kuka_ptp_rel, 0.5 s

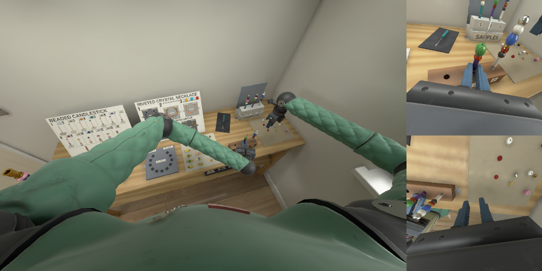R joints 30 62 -46 105 64 -85 2, 669 -462 151, -1 1 -100, 53 -85 -1, 23. L joints 59 -3 -120 92 -14 -90 -65, 589 -297 71, 92 -20 -33, -21 -98 0, 10. Torso joints 900. Base. Camera 134 -11 847, 56 -2 -83, -4 -100 0

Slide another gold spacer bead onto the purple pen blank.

R: PTP_REL {A1 -0.13, A2 -1.76, A3 0.00, A4 -14.20, A5 0.18, A6 5.76, A7 -11.75}
L: PTP_REL {A1 0.01, A2 0.03, A3 0.00, A4 0.06, A5 -0.02, A6 -0.02, A7 0.02}
L: GRIP(0.5)
